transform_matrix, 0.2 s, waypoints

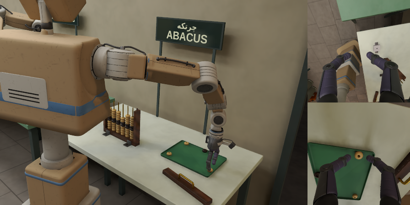R 312 -592 40, -1 0 -100, -98 22 1, 39, tips 0 -28 146, 0 27 147. L 359 327 284, 0 0 -100, 89 -45 0, 39, tips 0 28 146, 0 -28 147. Base. Camera -742 -667 712, 88 31 -35, 34 -94 4
right matrix: -0.218 -0.976 -0.007 0.312 -0.976 0.218 -0.003 -0.592 0.004 0.006 -1.000 0.040; gripper: 0.039; thumb: 0.000 -0.028 0.146; index: 0.000 0.027 0.147
left matrix: 0.449 0.894 -0.002 0.359 0.894 -0.449 -0.001 0.327 -0.001 -0.001 -1.000 0.284; gripper: 0.039; thumb: 0.000 0.028 0.146; index: 0.000 -0.028 0.147
base: 0.000 0.000 0.000

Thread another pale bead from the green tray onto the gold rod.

right matrix: -0.224 -0.975 -0.004 0.313 -0.975 0.224 -0.004 -0.591 0.005 0.003 -1.000 0.036; index: 0.000 0.028 0.147
left matrix: 0.452 0.892 -0.002 0.359 0.892 -0.452 0.001 0.327 0.000 -0.002 -1.000 0.284
